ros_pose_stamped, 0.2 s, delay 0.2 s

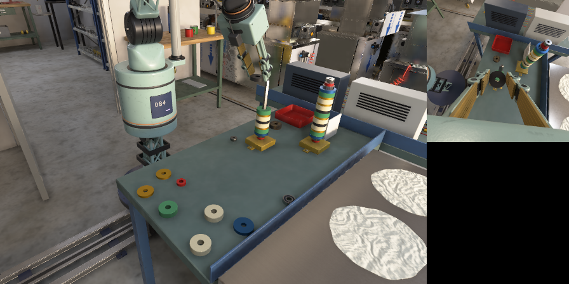R 648 86 319, -8 55 -83, 99 14 0, 51. Camera 1252 -669 609, -63 58 -52, 67 74 2
pose: {position: {x: 0.6477, y: 0.0862, z: 0.3186}, orientation: {x: -0.628, y: -0.722, z: -0.190, w: 0.219}}
gripper: {position: 0.0509}

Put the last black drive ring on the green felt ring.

pose: {position: {x: 0.6508, y: 0.1374, z: 0.3246}, orientation: {x: -0.612, y: -0.732, z: -0.193, w: 0.231}}
gripper: {position: 0.0432}
